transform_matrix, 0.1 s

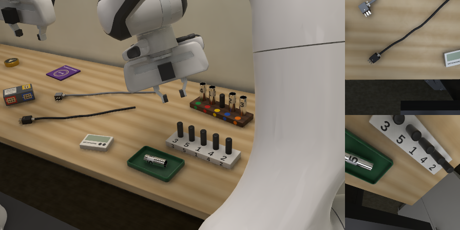R 467 47 197, -16 -35 -92, 61 -77 19, 32. L 446 486 304, 0 -1 -100, 0 -100 1, 80. Camera -190 -359 626, 72 45 -53, 50 -87 -7
right matrix: 0.777 0.610 -0.158 0.467 0.533 -0.770 -0.350 0.047 -0.335 0.188 -0.923 0.197; gripper: 0.032
left matrix: 1.000 -0.002 0.000 0.446 -0.002 -1.000 -0.006 0.486 0.000 0.006 -1.000 0.304; gripper: 0.080

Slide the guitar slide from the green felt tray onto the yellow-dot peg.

right matrix: 0.687 0.709 -0.160 0.451 0.602 -0.679 -0.421 0.069 -0.407 0.193 -0.893 0.174
left matrix: 1.000 0.001 0.000 0.447 0.001 -1.000 0.000 0.508 0.000 0.000 -1.000 0.304
